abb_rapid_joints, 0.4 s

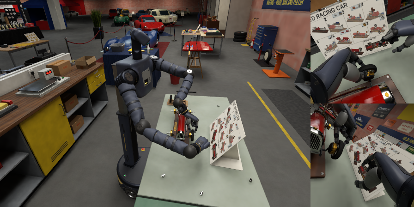R joints 40 29 -21 47 105 -77 -91, 618 -231 89, 15 50 -85, 27 81 53, 35, tips 15 13 124, 14 81 126, 6 43 74, -10 40 66, -22 39 59. L joints 78 2 -110 90 31 -73 130, 530 -121 110, 14 -32 -94, -96 -27 -5, 6, tips 15 -32 124, 15 -61 126, 7 -44 64, -10 -41 57, -22 -41 52. Torso joints 813. Base. Camera 700 -1112 892, -37 79 -49, 91 41 -3
T_ROB_R: MoveAbsJ [39.8,28.7,-21.0,47.4,104.9,-76.5,-90.9], vmax, fine, tool0;
T_ROB_R: g_MoveTo 34.6;
T_ROB_R: Set_thumb [14.6,12.6,124.2];
T_ROB_R: Set_index [14.5,80.9,125.9];
T_ROB_R: Set_middle [6.4,43.4,74.0];
T_ROB_R: Set_ring [-9.8,40.5,66.2];
T_ROB_R: Set_little [-21.7,39.3,59.3];
T_ROB_L: MoveAbsJ [78.4,2.0,-109.8,90.5,30.8,-72.5,130.3], vmax, fine, tool0;
T_ROB_L: g_MoveTo 5.8;
T_ROB_L: Set_thumb [14.6,-31.7,124.1];
T_ROB_L: Set_index [15.3,-60.8,126.1];
T_ROB_L: Set_middle [6.8,-44.3,63.9];
T_ROB_L: Set_ring [-9.7,-40.9,57.3];
T_ROB_L: Set_little [-21.8,-41.2,51.8];
Set_torso [813.3];
Set_base [0.0,0.0,0.0];

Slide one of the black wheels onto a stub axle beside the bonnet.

T_ROB_R: MoveAbsJ [39.9,28.7,-21.0,47.3,104.9,-76.5,-91.0], vmax, fine, tool0;
T_ROB_R: Set_thumb [14.6,12.7,124.3];
T_ROB_R: Set_index [14.5,81.1,125.9];
T_ROB_R: Set_middle [6.4,43.4,74.1];
T_ROB_R: Set_ring [-9.9,40.8,65.5];
T_ROB_R: Set_little [-21.1,39.6,58.7];
T_ROB_L: MoveAbsJ [80.7,3.2,-108.1,93.0,33.0,-74.1,129.2], vmax, fine, tool0;
T_ROB_L: g_MoveTo 10.0;
T_ROB_L: Set_thumb [14.6,-29.3,124.1];
T_ROB_L: Set_index [15.4,-63.3,125.6];
T_ROB_L: Set_middle [6.9,-44.3,65.5];
T_ROB_L: Set_ring [-9.1,-40.5,58.8];
T_ROB_L: Set_little [-21.3,-40.6,53.3];
